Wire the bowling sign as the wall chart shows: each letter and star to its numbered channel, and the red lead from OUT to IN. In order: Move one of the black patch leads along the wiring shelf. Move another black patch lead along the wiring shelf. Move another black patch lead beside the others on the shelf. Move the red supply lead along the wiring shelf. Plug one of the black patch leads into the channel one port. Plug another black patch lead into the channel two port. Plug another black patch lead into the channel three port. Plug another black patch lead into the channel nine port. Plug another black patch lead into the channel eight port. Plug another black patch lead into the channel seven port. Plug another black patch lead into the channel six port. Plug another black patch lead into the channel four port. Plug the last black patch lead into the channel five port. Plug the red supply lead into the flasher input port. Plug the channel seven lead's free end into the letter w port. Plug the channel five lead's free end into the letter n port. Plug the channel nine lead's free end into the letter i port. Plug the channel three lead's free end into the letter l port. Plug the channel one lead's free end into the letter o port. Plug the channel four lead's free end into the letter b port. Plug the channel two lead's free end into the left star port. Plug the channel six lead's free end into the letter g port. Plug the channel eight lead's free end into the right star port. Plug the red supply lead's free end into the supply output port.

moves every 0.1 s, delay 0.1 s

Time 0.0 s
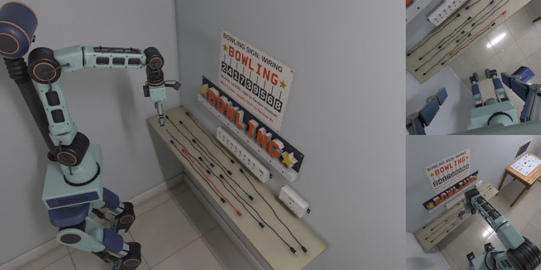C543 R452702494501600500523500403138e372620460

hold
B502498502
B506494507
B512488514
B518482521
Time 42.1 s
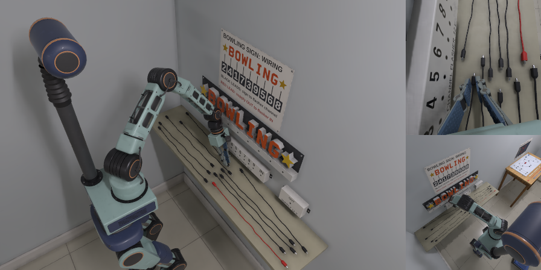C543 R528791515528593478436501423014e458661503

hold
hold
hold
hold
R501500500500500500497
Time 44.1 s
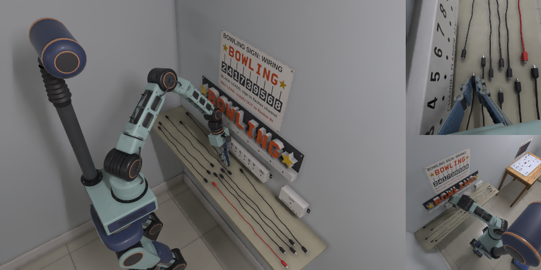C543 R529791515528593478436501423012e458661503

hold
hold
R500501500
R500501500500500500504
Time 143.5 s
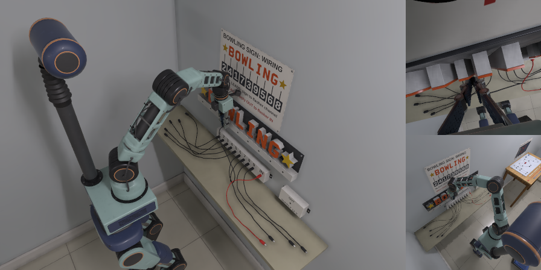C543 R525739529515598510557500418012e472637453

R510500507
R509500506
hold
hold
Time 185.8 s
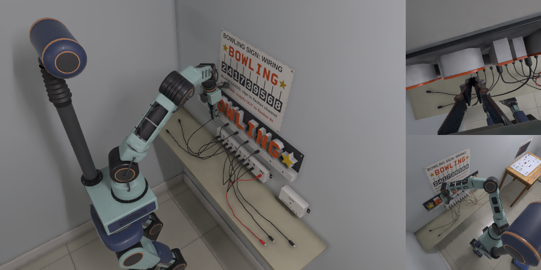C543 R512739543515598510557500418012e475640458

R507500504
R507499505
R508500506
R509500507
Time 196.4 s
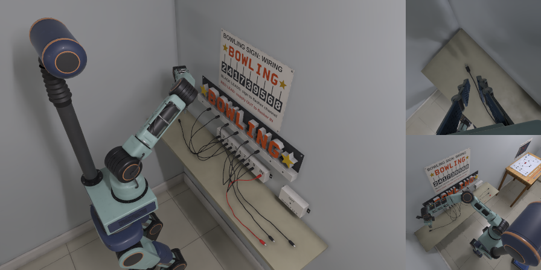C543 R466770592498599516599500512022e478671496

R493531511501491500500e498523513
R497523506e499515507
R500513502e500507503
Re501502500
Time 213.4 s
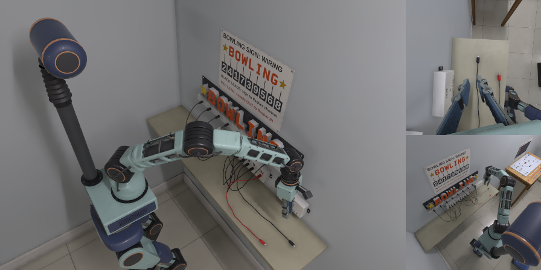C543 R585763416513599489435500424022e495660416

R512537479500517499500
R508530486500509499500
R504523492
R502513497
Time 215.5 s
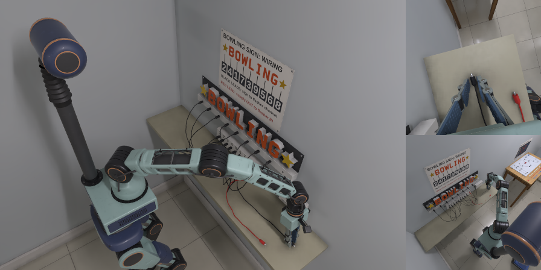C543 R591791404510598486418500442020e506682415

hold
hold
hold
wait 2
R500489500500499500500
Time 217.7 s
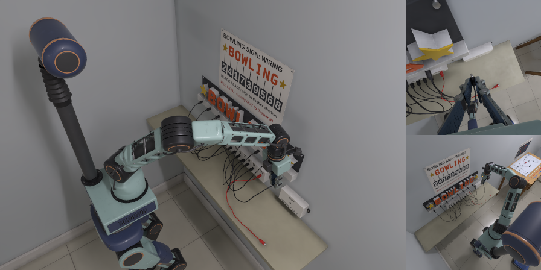C543 R571737442516598508552499415013e481647409

R510504520
R507504509
R503501503
hold
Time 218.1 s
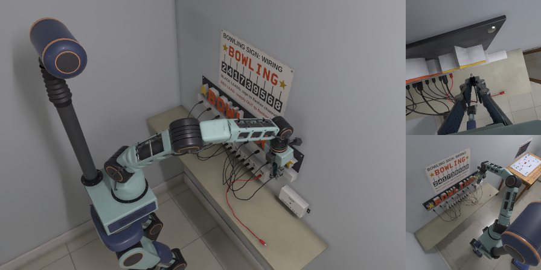C543 R574739449514599509556500417013e485650411

hold
hold
R503500502
R506501504
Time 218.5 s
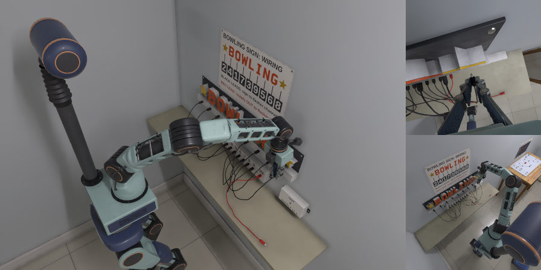C543 R574738450515598510556500417013e485650411

R507502504
R507500504
R506499504
R507500505
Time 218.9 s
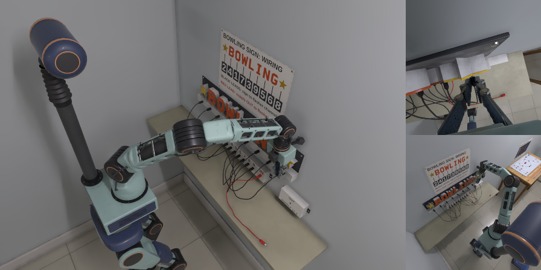C543 R577739451514599510556500417013e487652412

R509500506
R510500507
R509500506
hold
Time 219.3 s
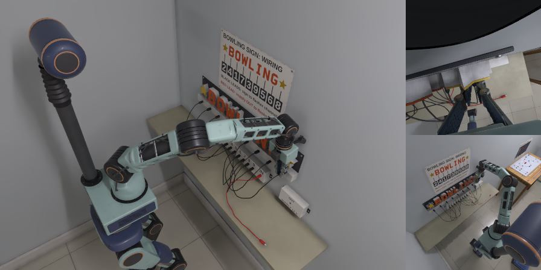C543 R579739453513599509556500417013e490654415

hold
R503499502501500498515
R501499501501500498509
hold
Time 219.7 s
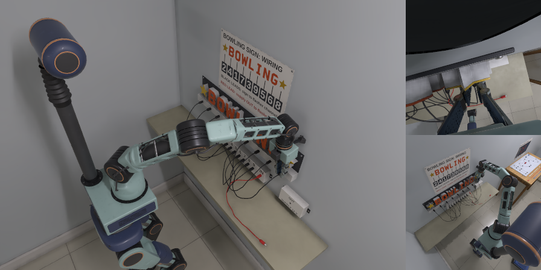C543 R579739453514599509556500417017e490654414

R499498500
R497490499
R494481495500501500500
R488478484501508499500
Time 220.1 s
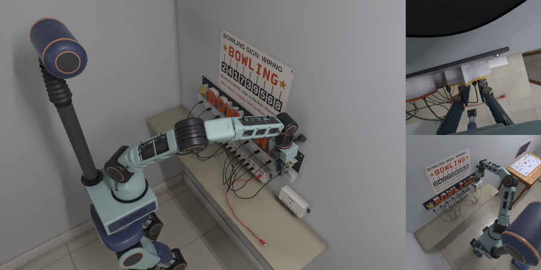C543 R578734452515598509556499417022e487651414

R483481472501517498500
R478492461501525497500
R478508457501529497500e467477492
R481523458501531497500
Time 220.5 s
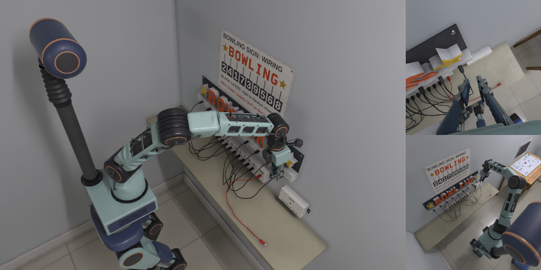C543 R571730439521598506530499405022e476642411

R484533461501531496500
R487540467500530496500
R489543470499531496500
R491544474499531496500
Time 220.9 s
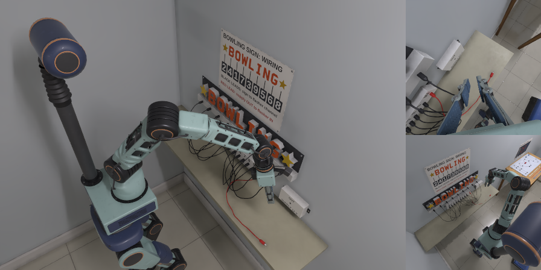C543 R564746423528596495484500401022e469637412

R491545476499531496500e517507516
R492546478498530497500e523512519
R493546480497529497500e528515524
R494542484497524498500
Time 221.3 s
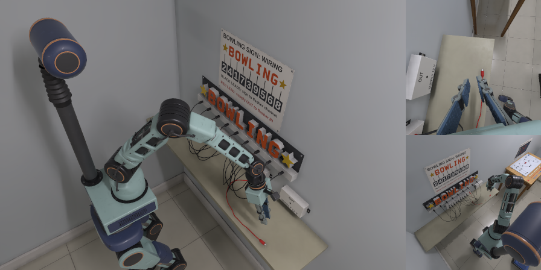C543 R561766412527594481441501419022e476640418

R496536487498516498500
R498529491498508499500
R499522496
R499512499
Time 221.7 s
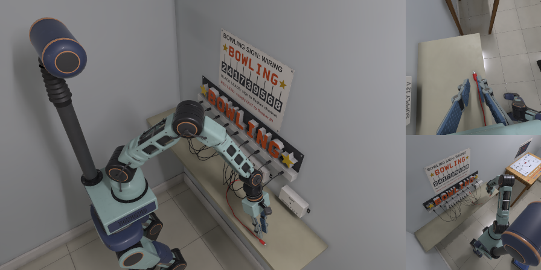C543 R559781407525593473426500433022e486647426

R500503500500500500500
hold
R500500500
R500501499
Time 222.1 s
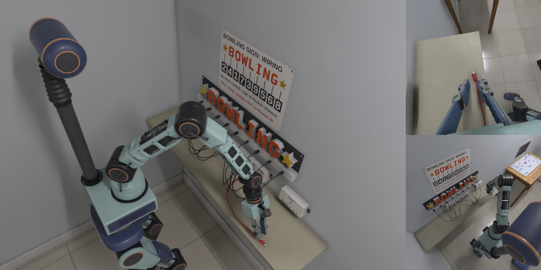C543 R559782407525593473426500433022e488648427

R500506498500501500500
R501511496500503500500
R502515497
R502516498
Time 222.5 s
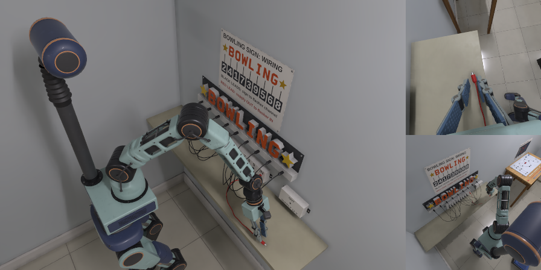C543 R559786406524593473424500435022e490650427

R502514497
R503511496
R502506497
hold
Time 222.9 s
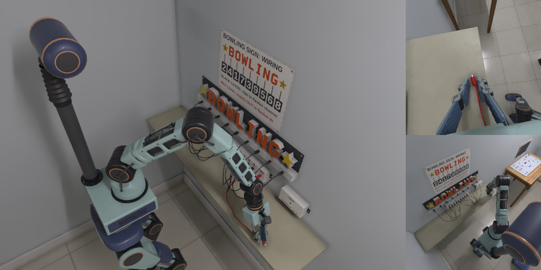C543 R561791405524593473424500435022e493654428

hold
R500501499500500500490
R500501499500500500490
R500500499500500500490
R500500500500500500484
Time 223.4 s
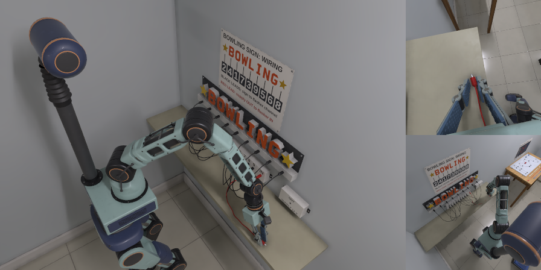C543 R560791404524593473424500435014e493655428

hold
hold
hold
hold
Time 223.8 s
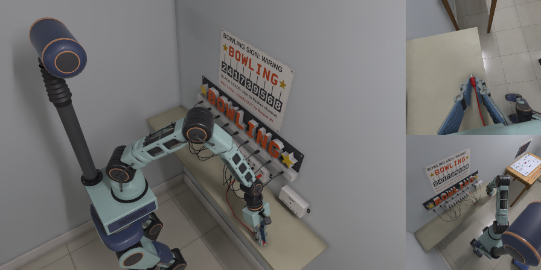C543 R560791404524593473424500435013e493655428

R501489501500498500500
R501479502500494500500e486486489
R503475505500486500500e483484483
R507477508500477500500e482486479
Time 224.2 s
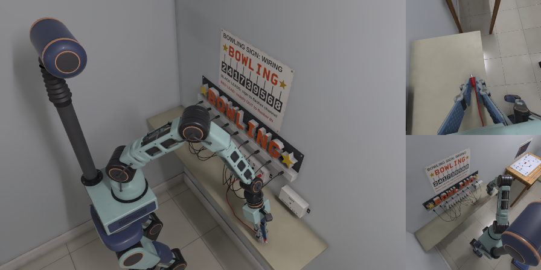C543 R561785405526593474429500430013e491652426

R511478513500471500500e482489473
R513478516500468500500e483493467
R516479519501466500500e486498463
R518482521501466500500e490506461
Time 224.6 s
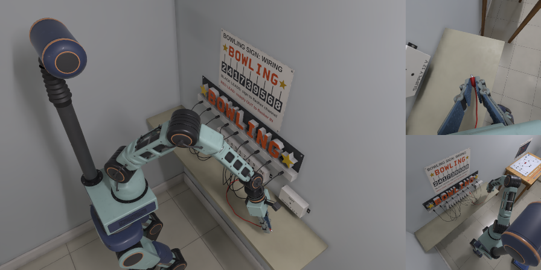C543 R565776411534593487466499406013e483647415

R519486523500466500500
R520489524500466500500
R522493524501466500500
R522497522501467500500
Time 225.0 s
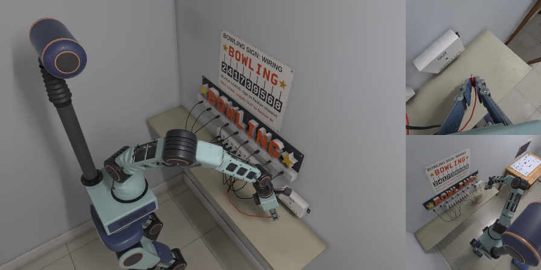C543 R575769423535593507523499403013e481655396

R519500519501471499500
R517502517501476499500
R516505515500485499500
R515508513500493500500e514519502
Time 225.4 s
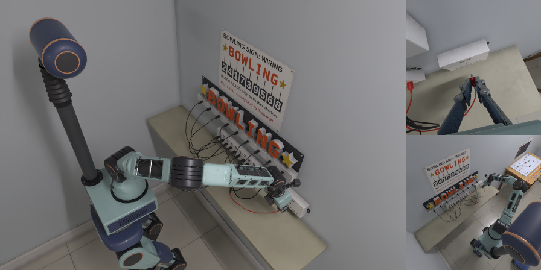C543 R582770429530593519554500416013e485666389

R510505509e509511503
Re503503501
hold
hold
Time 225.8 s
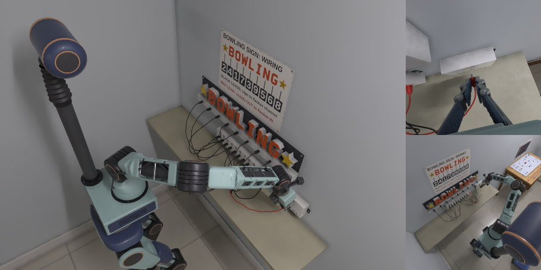C543 R585771432530593520557500418013e490671390

R503501502500501500500
R507501505500502500500
R507501505499502500500
R507501504
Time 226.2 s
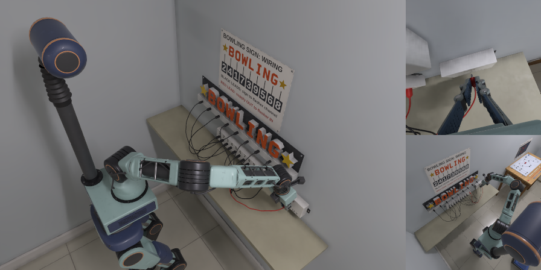C543 R587772434530593520555500417013e491671391

R507500505
R507500505
R508500506
R509500506
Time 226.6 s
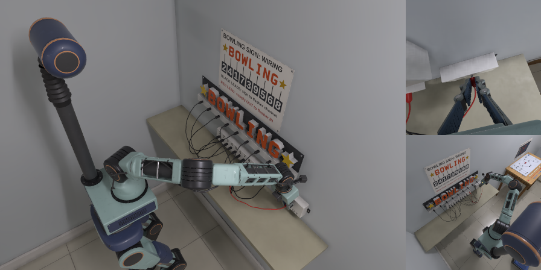C543 R589772435529594519555499416013e493672393

R508500506
R506500504
hold
hold
R503500502501500498527
